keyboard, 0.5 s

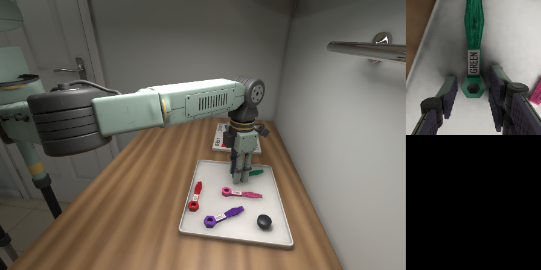R 106 365 482, 0 100 0, 32 0 -95, 36. Base. Camera 388, 1 45 89, 100 -1 0

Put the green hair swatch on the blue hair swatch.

> x18
